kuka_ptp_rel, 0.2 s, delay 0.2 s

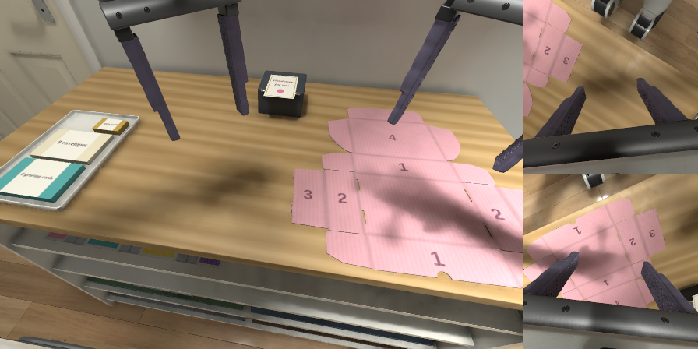R joints 147 35 -122 102 -47 85 -97, 409 -166 203, 6 4 -100, 50 86 6, 110. L joints 140 33 -118 96 -42 86 -90, 406 133 194, -7 -14 -99, -62 78 -6, 90. Torso joints 213. Base. Head 10 48. Camera 147 14 381, 66 12 -74, 17 -98 0

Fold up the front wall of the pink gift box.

R: PTP_REL {A1 -1.56, A2 9.33, A3 -0.23, A4 7.44, A5 -7.65, A6 0.08, A7 15.80}
L: PTP_REL {A1 0.45, A2 -2.88, A3 -3.14, A4 1.26, A5 2.97, A6 -9.07, A7 17.48}
L: GRIP(48.7)
